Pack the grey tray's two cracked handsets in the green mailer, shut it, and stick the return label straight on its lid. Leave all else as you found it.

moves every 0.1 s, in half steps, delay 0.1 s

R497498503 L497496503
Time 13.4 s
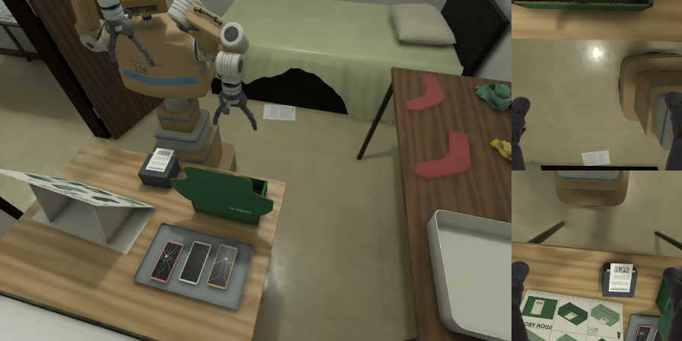C552 R390626476500600500598500481126t500426646i500574647e345577526 L481664433500600500402500520126t500575646i500426647e447587478

R497494503 L499492504
R499482504e503488497 L500482503e499498487
R499468504e503472500 L500468503e494492480
R499456504e503462497 L497456503e496480482
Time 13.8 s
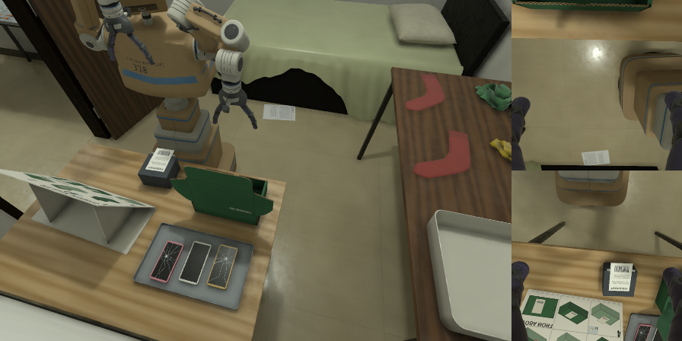C552 R390622476500600500598500481126t500426646i500574647e345574527 L481660433500600500402500520126t500575646i500426647e446586477

R499448504e504460496 L497446503e501474487
R497444503e504460496 L500442503e504470490
R497450503e504462496 L499450504e504468490
R499458501e501462496 L499458504e504468493
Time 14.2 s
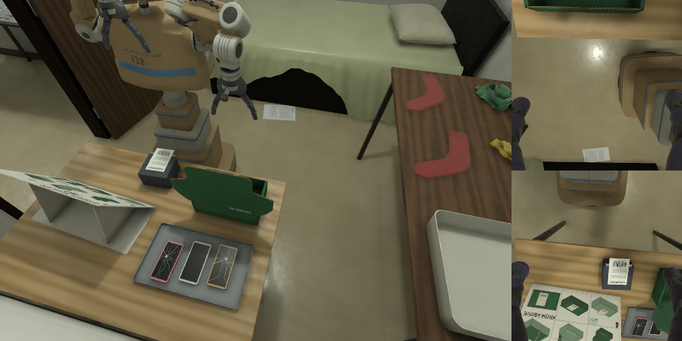C552 R390612476500600500598500481126t500426646i500574647e346565527 L481650433500600500402500520126t500575646i500426647e446579475

R499456501e501460496 L499456501e506462497
R497454503e503460497 L499452501e507458499
R499456504e503462497 L497454503e506460500
R499458504e501462496 L499456504e504460499
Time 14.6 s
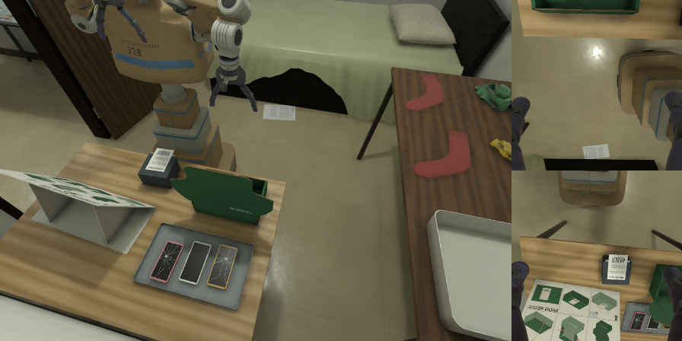C552 R390601476500600500598500481126t500426646i500574647e346555527 L481639433500600500402500520126t500575646i500426647e446570475

R497458503e501462496 L499458504e504462499
R497458503e501460496 L499460501e503462497
R497468503e501460499 L497468503e500466494
R499482501e501474496 L497480503e500480494
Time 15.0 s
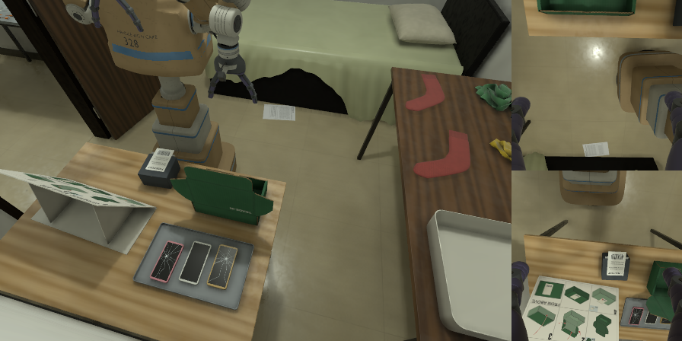C552 R390595476500600500598500481126t500426646i500574647e346546527 L481633433500600500402500520126t500575646i500426647e446561475

Re501494496 Le501496496
L500498503
L500496503
hold
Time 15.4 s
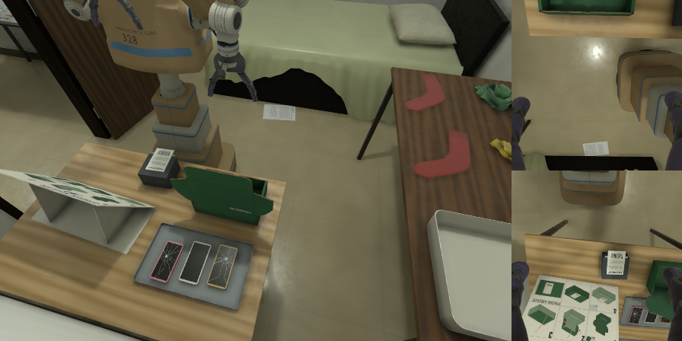C552 R391594476500600500598500481126t500426646i500574647e346545527 L481632433500600500402500520126t500575646i500426647e446561474

R497498506
B501501502
B505504507
B511509514
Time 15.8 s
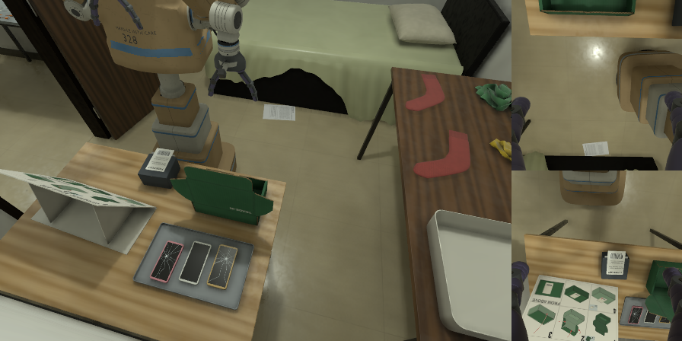C552 R391594476500600500598500482126t500426646i500574647e347545526 L482632433500600500402500519126t500575646i500426647e447561474

B516514521
B521518528
B525522534
B529527541
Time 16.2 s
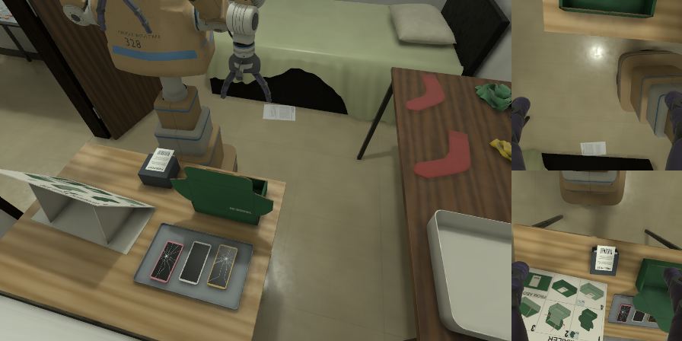C552 R403594465500600500599500490126t500426646i500574647e355545512 L497632430500600500401500511126t500575646i500426647e459561468

B533530545
B537534551
B539536555
B542538558
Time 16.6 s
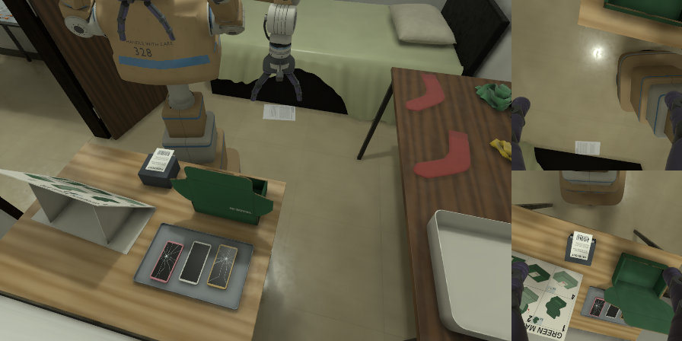C552 R426594450500600500600500504126t500426646i500574647e371545490 L524632430500600500400500496126t500575646i500426647e481561462

B544540561
B545542563
B545542563
B545542563
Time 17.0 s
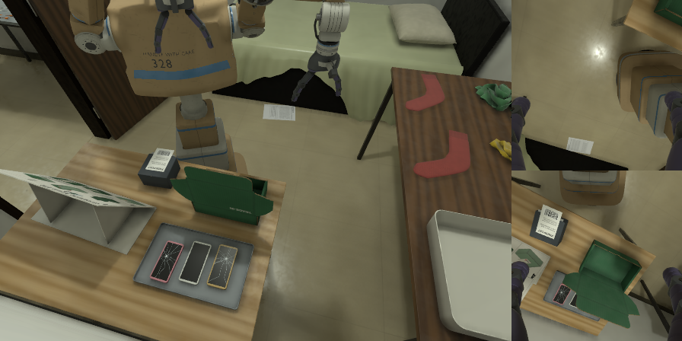C552 R458594436500600500597500522126t500426646i500574647e396545465 L558632434500600500402500478126t500575646i500426647e509561458

B545542562
B543540560
B541538556
B538535552
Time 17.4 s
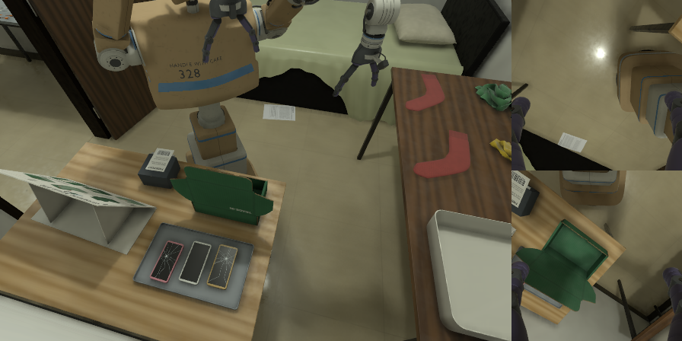C552 R491594429499600500592501540126t500426646i500574647e425545446 L590632445499600500408500461126t500575646i500426647e537561459

B535532549
B532529544
B529526539
B524521533
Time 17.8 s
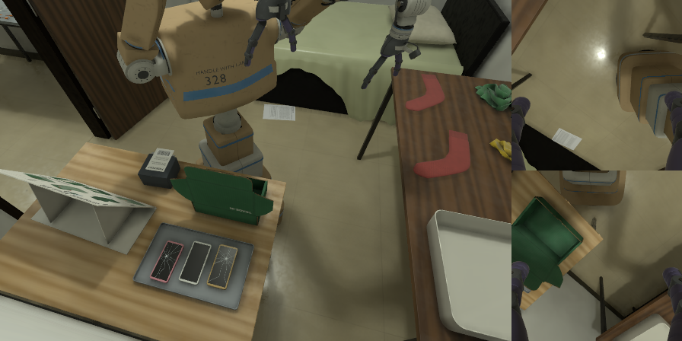C552 R516594427499600500586500552126t500426646i500574647e448545436 L612632456500600500414500449126t500575646i500426647e558561463

B520518527
B515513520
B509508513
hold
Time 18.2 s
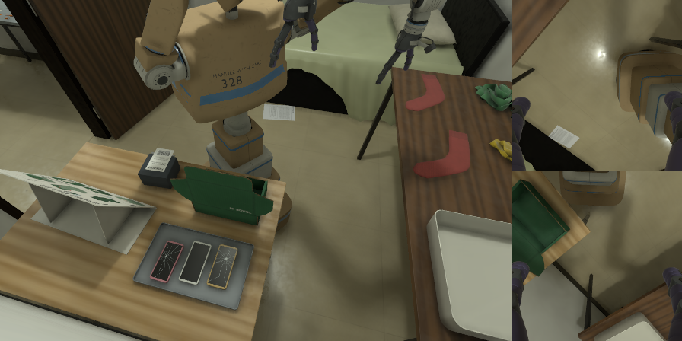C552 R528594427499600500582500557126t500426646i500574647e459545432 L622632463500600500418500443126t500575646i500426647e567561466

hold
hold
hold
hold
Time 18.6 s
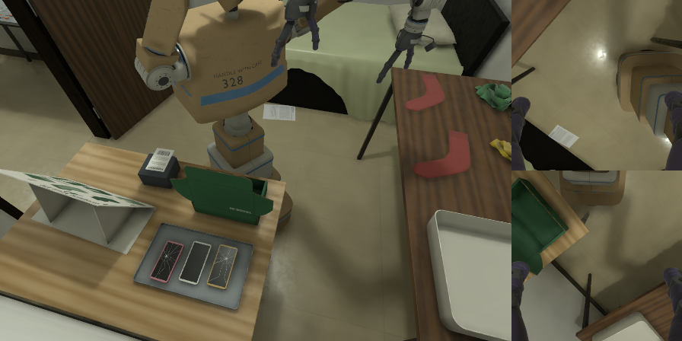C552 R528594428500600500582500557126t500426646i500574647e460545431 L622632463500600500418500443126t500575646i500426647e568561466

R500498500
hold
hold
hold
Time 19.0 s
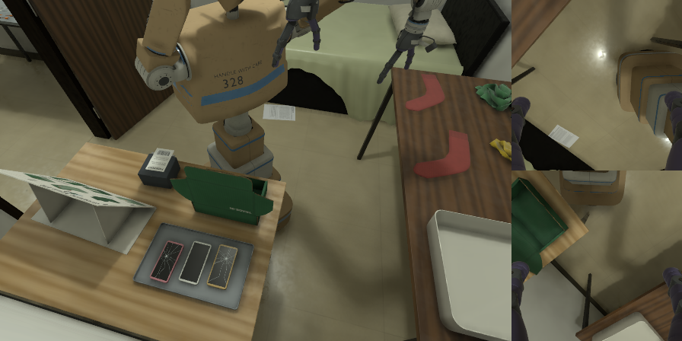C552 R528594428500600500582500557126t500426646i500574647e460545431 L622632463500600500418500443126t500575646i500426647e568561466

hold
R483512486499506499500t500504500i500496500 L528486503516492487500t500496500i500505500e506500503
R472524472496512499500t500512500i500488500 L559474506530484476500t500488500i500512500e507500504
R467526465496514499500t500512500 L565468503531484472500t500488500i500512500e513504501
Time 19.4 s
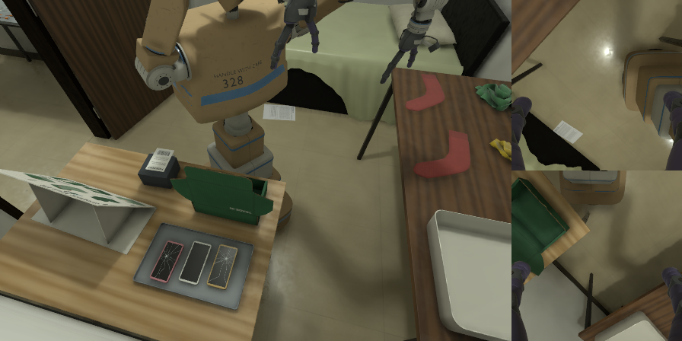C552 R525598423500600498585501552114t500434647i500565647e457543432 L631629464509599514423516439115t500566646i500435647e568561467

R472524469497512500500t500510499i500490499 L559472503530486473500t500490500i500511500e517514494
R474524472497512500500t500507500i500489500 L558474504528486474500t500493500i500511500
R469528466494516500500t500505500i500489500e487494493 L566474507535484470500t500495500i500511500
R457534458493520499500t500505500i500490500e482494482 L581474513547484462500t500495500i500511500
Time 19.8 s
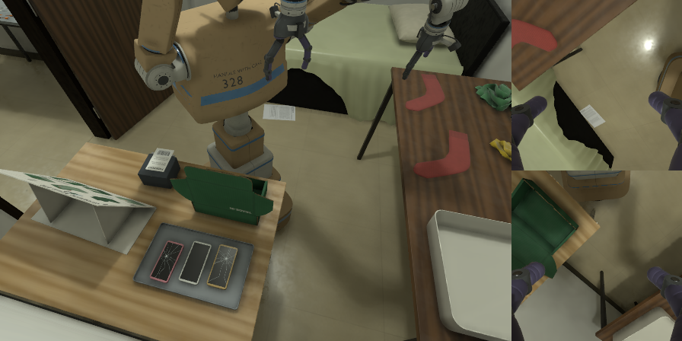C552 R521603417500600497590501544094t500443646i500554647e453541431 L643624465523591535434541438094t500557646i500447647e573565466

R445538451490522499500t500506500i500496500e474494472 L582476514554484455500t500494500i500511500
R442540448490524499500t500507500i500497500e474494466 L578478515559486452500t500493500i500511500
R445536451492524500500t500500501i500492500e477496463 L565482514559492452500t500492500i500511500
R446532452492524500500t500511500i500475497e480500458 L552488515558498453500t500492500i500512500
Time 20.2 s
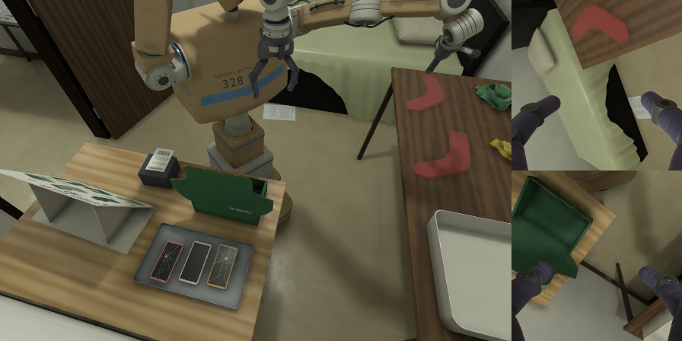C552 R509613405500600491596502526079t500449647i500545647e446540423 L662619470544553573462584461070t500548646i500461647e580582459

R443532452492524500500t500502500i500501500e479504451 L541490513559502452500t500492500i500512500
R443530449492522500500t500501499i500508500e479508445 L531492508558506450500t500492500i500505500e501618473
R445528448493518501500e480512441 L520494503558510450500t500492500i500505500e493626479
R446528446494516500500i500505500e479518436 L510496499558514450500t500489500
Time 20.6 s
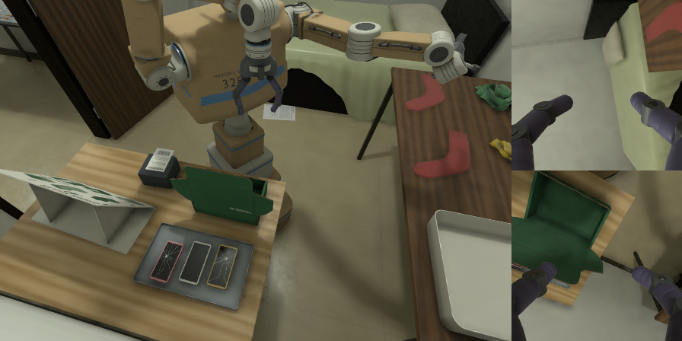C552 R497620393499599486599503512078t500452646i500547647e440541411 L670617472557502582494600501051t500537647i500470647e580605453

R449530446494516500500e477522435 L500496492554518449500t500497499i500507498
R449530446494514500500e480526435 L491496489552524450500t500487497i500521494
R450530448494512500500e477526443 L484498484549530450500t500495499i500506499
R449534446496512501500 L477500480549534450500t500486497i500513496
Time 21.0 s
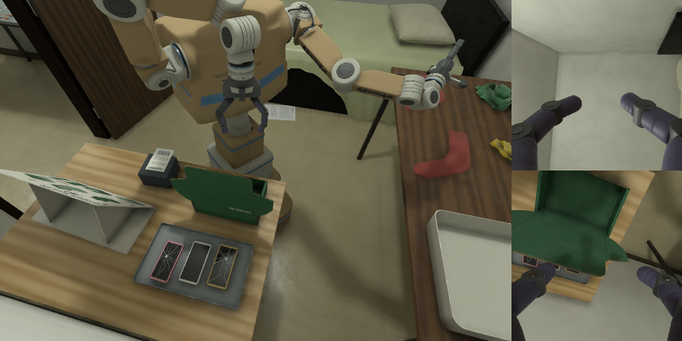C552 R488626383498599483600502503079t500452646i500547647e433546397 L669616469562459567528591531027t500527645i500483644e574636455

R452534446496510501500 L472500477548538452500t500502501i500489503
R455536446494510500500 L465502476545542455500
R455538449496508499500 L460504475542546457500t500506502i500488503
R453538451497508500500 L458504475542550460500
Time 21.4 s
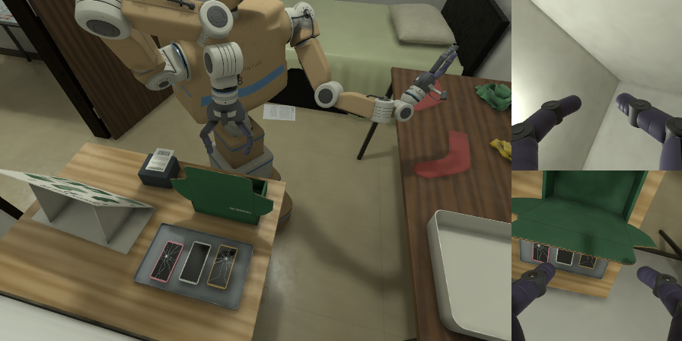C552 R478634370497598481600502495079t500452646i500547647e426551389 L663616462557423529565564542037t500528646i500474646e570662474

R453540451497508500500e477522472 L455504475542552463500
R453542451497508500500 L450504473542556466500
R456542453497506500500 L449502475540556469500
R455546455497506500500e473546459 L449504475542556472500
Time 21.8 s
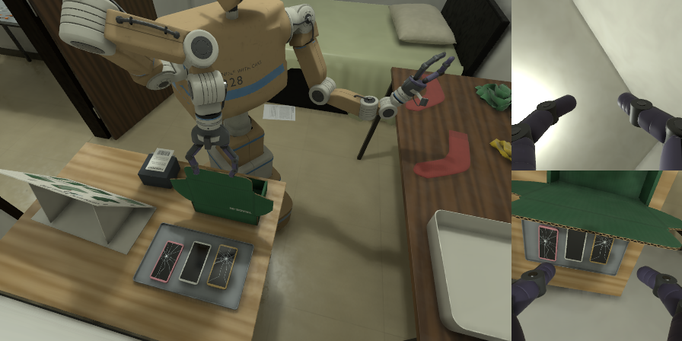C552 R469643360496598480599502490079t500452646i500547647e421557383 L653617455540409485590535525040t500529646i500472647e572673499

R453550456496506499500 L448502473544558473500
R455550460496506499500 L445500473544558476500
R453552462497506500500 L442498473547558476500
R455552466497506500500 L443494472545556477500
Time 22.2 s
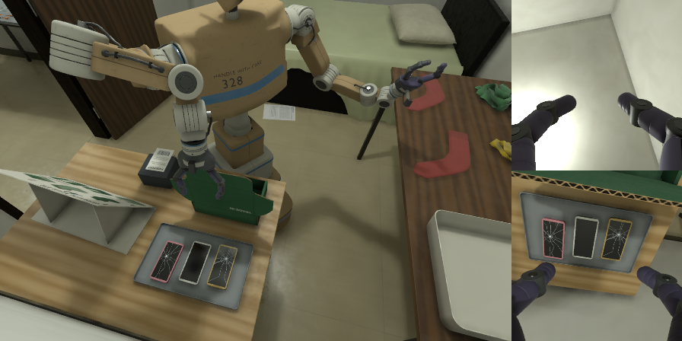C552 R459655350496598479599501485079t500452646i500547647e413566376 L641618448509416446598516493040t500529646i500472647e582669521

R456556468497506500500e473550473 L443492469545556477500
R455556469497504500500e472554475 L443492466547554476500
R453560473497504500500e469556477 L439492465548554474500
R453562479496506499500e469558480 L436490465549552473500
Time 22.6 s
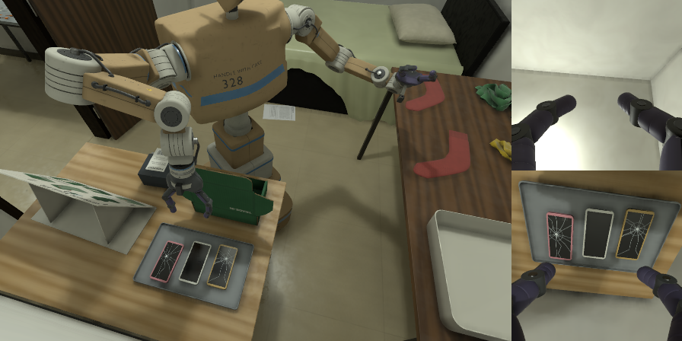C552 R450668343495597478598501482079t500452646i500547647e407577371 L628618440471440426590509458040t500529646i500472647e596653531

R456558485497506500500e470556485 L439492468548546472500
R459556487497504500500e472554489 L443494472547542473500
R465552490497504500500e475550492 L446498477545536474500
R467548496497504500500e477546494 L450500485544530473500
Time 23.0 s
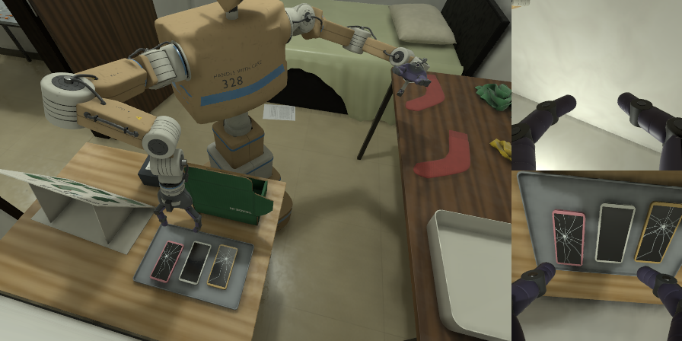C552 R442681340494597477598501478079t500452646i500547647e400589368 L616619433439473425575512435040t500529646i500472647e608631529

R470546499499504499500e477544497 L455504489542524474500
R469550500499504499500e475548500 L449508492547520476500
R463558500497504500500e476550501 L434520493555516473500
R459562501497504500500e476550504 L422534496564510470500
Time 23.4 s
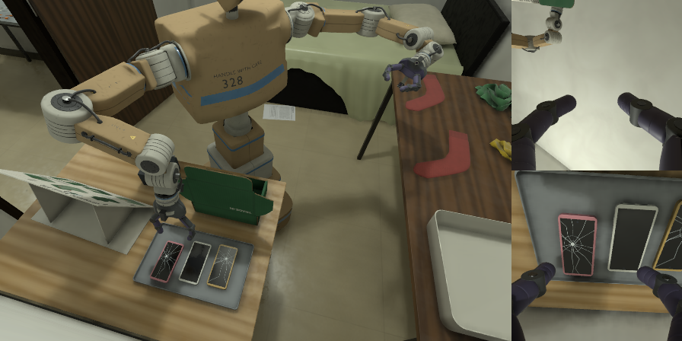C552 R435693339493597476597501475079t500452646i500547647e394599368 L604623430427509433567524430040t500529646i500472647e612612526

R463558503499504499500e476544507 L414544499565502469500
R467550501499504499500e479540507 L409556497564494467500
R477534503e486526506 L412564495561488467500
R486520503e492514503 L421572492556480466500
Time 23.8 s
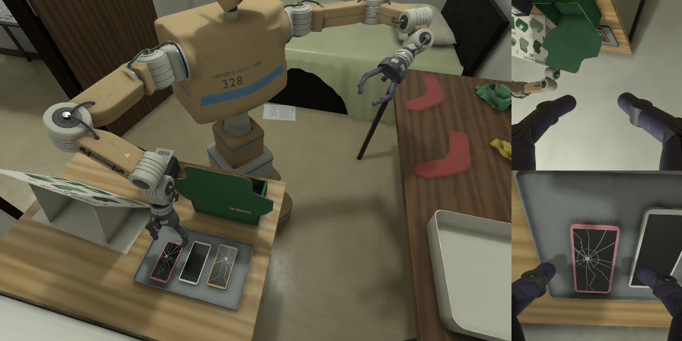C552 R428704340493597476596500473079t500452646i500547647e390607370 L586636430436554445576538448040t500529646i500472647e612603523

R493506501 L435578486552474465500
L448578485547470467500
L460566486538472473500
L476542490524480482500
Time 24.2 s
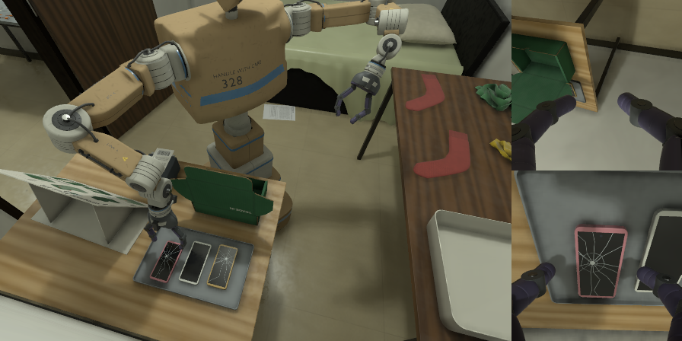C552 R427705339493597476596500473079t500452646i500548647e389608370 L576654427461582459592532478040t500529646i500472647e613600509

L489518497
L497502503503498497500
hold
hold
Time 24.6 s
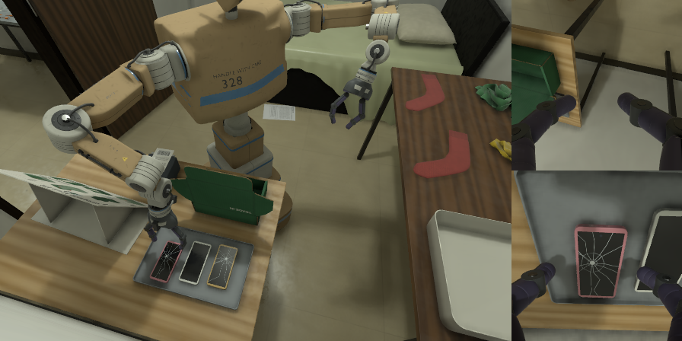C552 R427705339493597476596500473079t500452646i500547647e389608370 L574656426466586462594529483040t500529646i500472647e612599505

hold
hold
R501496504 L499496504
L499494504
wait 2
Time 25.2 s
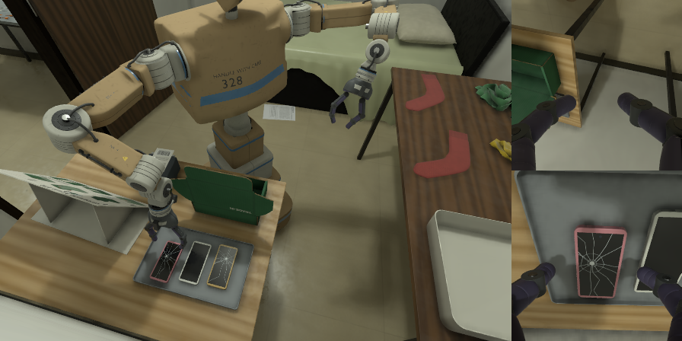C552 R428705340493597476596500473079t500452646i500548647e389608370 L574656426466586462594529483040t500529646i500472647e612599505

hold
R496510482t500503500i500497500
R491524460497500500500t500508500i500490500 L500498503
R489530455t500504500i500495500
R490528462t500509500i500488499e511522494
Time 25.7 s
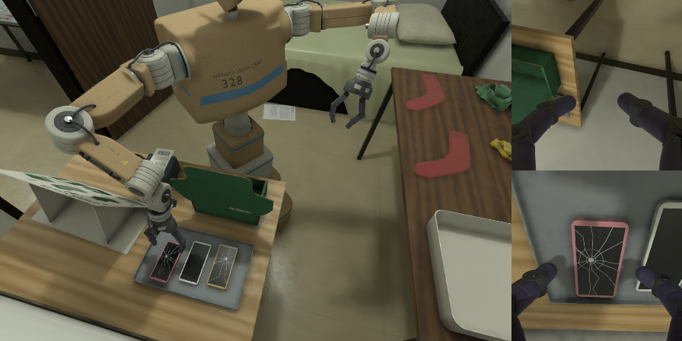C552 R427708334493597475596500473069t500457646i500542647e391610369 L574656426466586462594529483040t500529646i500472647e612599505

R493526479t500497500i500504500
R496522493
R499520499
R501518501
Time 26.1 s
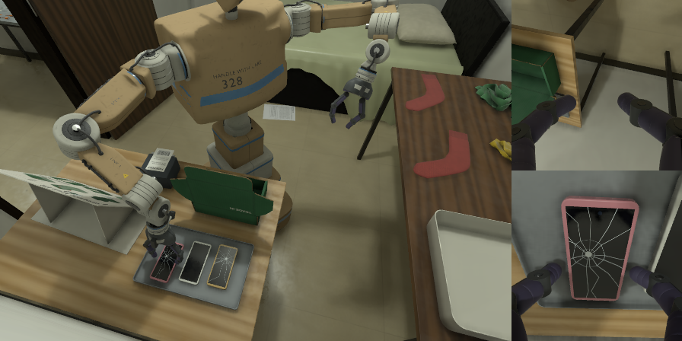C552 R425715329493597475596500473073t500455646i500544647e393614368 L574656426466586462594529483040t500529646i500472647e612599505

R500512503
hold
hold
R499496504t500506500i500494500
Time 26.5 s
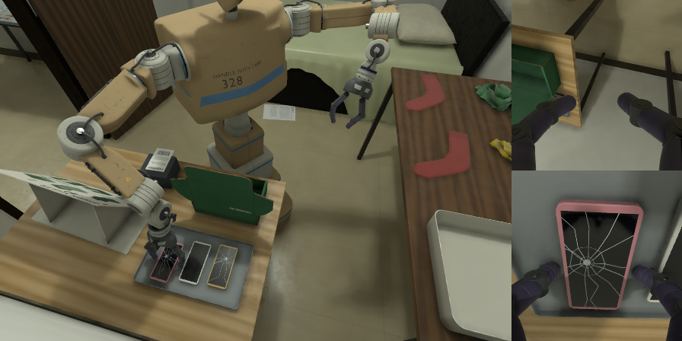C552 R426717329493596474596500473074t500454646i500545647e393614368 L574656426466586462594529483040t500529646i500472647e612599505

Rt500502500i500498500
R497496503500502500500t500505500i500492500
Rt500510499i500486498
Rt500504500i500496500
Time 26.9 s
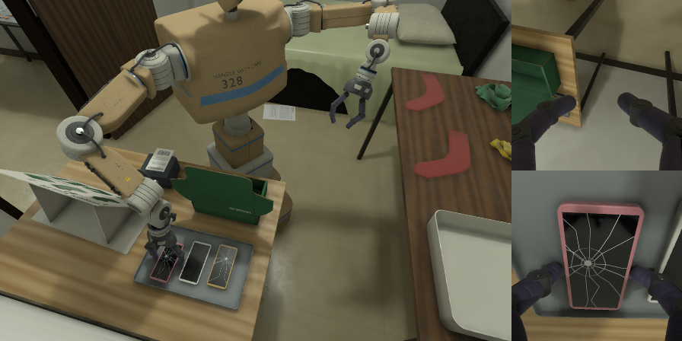C552 R425717330493596475596500472061t500460646i500538646e393614368 L574656426466586462594529483040t500529646i500472647e612599505

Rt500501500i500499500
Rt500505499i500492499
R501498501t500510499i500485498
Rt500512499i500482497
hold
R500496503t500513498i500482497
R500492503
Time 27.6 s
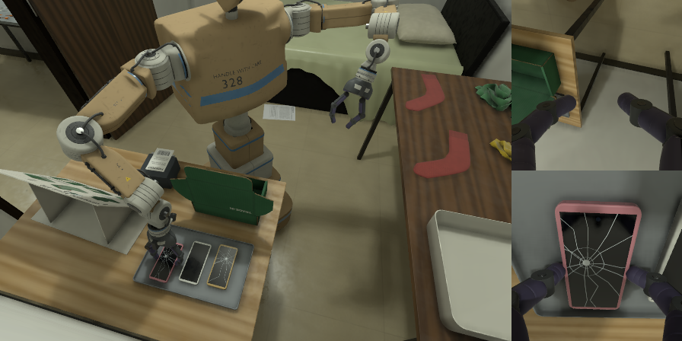C552 R425717330493596475596500472058t500461646i500536646e393614368 L574656426466586462594529483040t500529646i500472647e612599505

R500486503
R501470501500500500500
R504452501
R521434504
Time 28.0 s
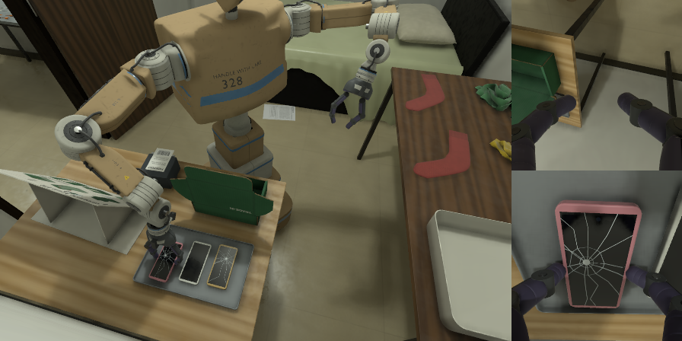C552 R426711330493597475596500472039t500470645i500526645e392612369 L574656426466586462594529483040t500529646i500472647e612599505

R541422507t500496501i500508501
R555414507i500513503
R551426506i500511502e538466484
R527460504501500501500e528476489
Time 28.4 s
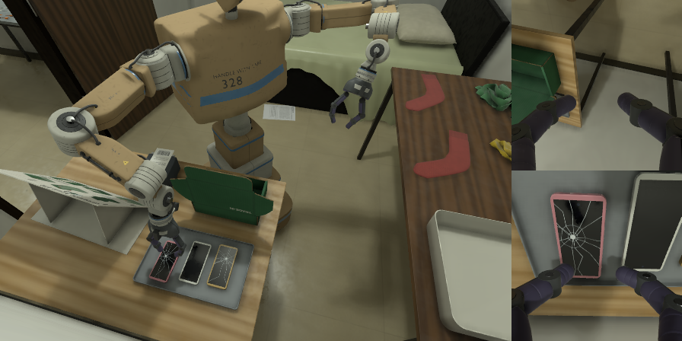C552 R434697331493596474596499472047t500467646i500531646e395606367 L574656426466586462594529483040t500529646i500472647e612599505

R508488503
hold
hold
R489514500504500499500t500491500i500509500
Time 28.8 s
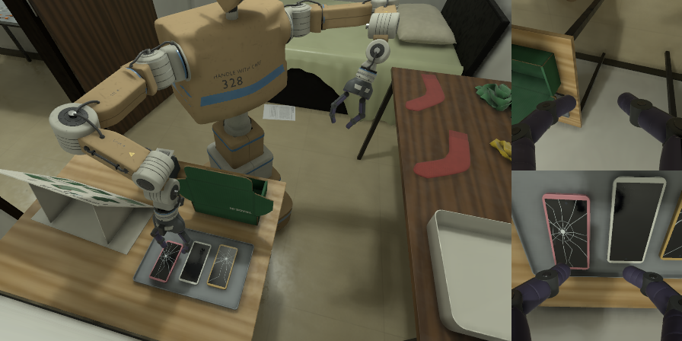C552 R436694331493597475596500472050t500466646i500533646e397604367 L574656426466586462594529483040t500529646i500472647e612599505

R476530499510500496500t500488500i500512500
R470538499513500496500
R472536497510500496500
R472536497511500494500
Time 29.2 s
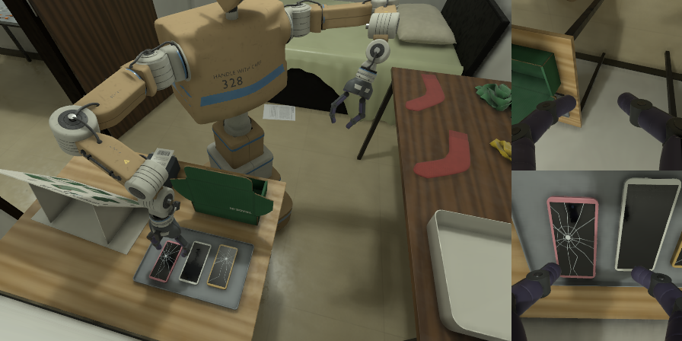C552 R432701330495598482596500472072t500455646i500544646e395608367 L574656426466586462594529483040t500529646i500472647e612599505

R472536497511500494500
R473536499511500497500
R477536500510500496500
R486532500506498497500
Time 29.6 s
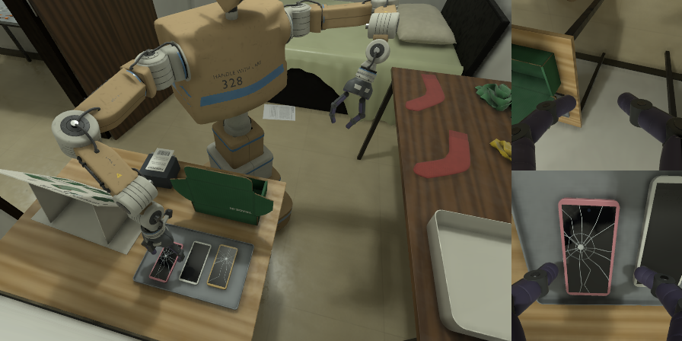C552 R426710329498600491596500472074t500455646i500545646e394612368 L574656426466586462594529483040t500529646i500472647e612599505

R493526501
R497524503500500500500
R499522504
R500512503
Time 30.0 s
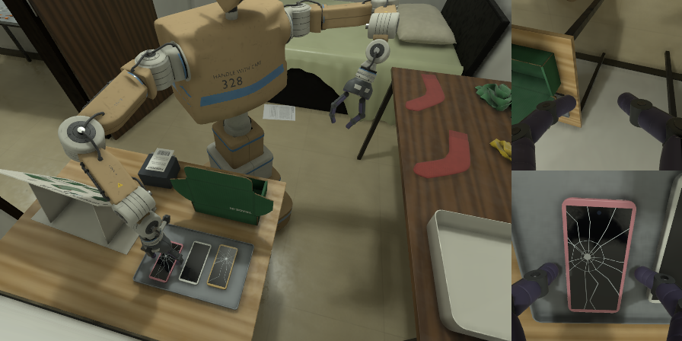C552 R425716329499600493596499473074t500455646i500545646e396615367 L574656426466586462594529483040t500529646i500472647e612599505

hold
hold
Rt500511500i500489500
R499498501t500506500i500491500
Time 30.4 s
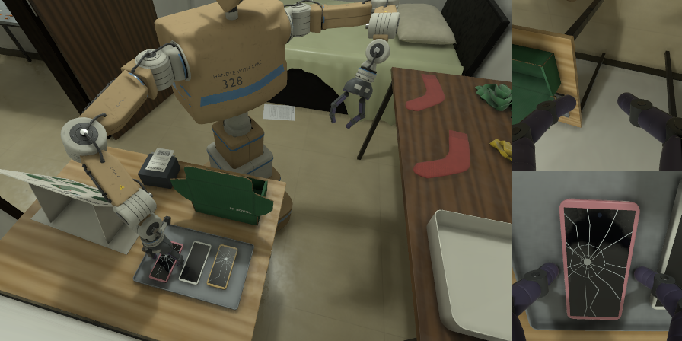C552 R425717329499600493596499473071t500456646i500544646e396615367 L574656426466586462594529483040t500529646i500472647e612599505

Rt500512499i500482498
R500498503t500516498i500477496
R500498503i500479496
Rt500517497i500478496
R500498503500500497500
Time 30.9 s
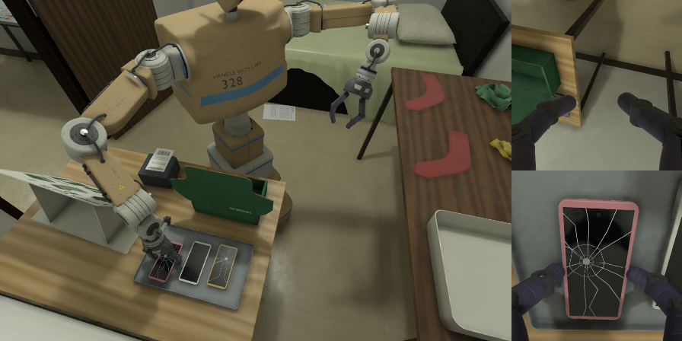C552 R425717329499600493596499473058t500461646i500536646e396615367 L574656426466586462594529483040t500529646i500472647e612599505

hold
hold
hold
R501494501
R501488501
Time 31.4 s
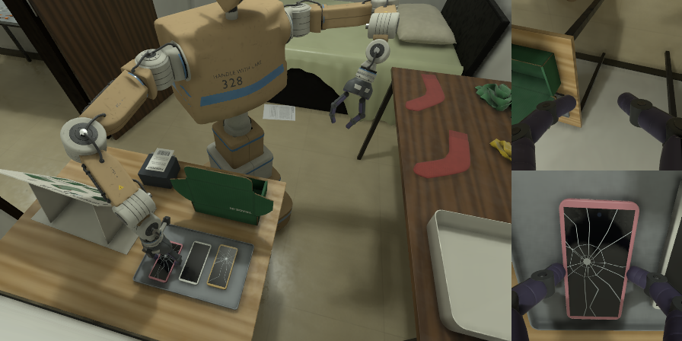C552 R425717329499600493596499473058t500462646i500537646e396615367 L574656426466586462594529483040t500529646i500472647e612599505

R500478503
R500468503
R500460503
R501458504
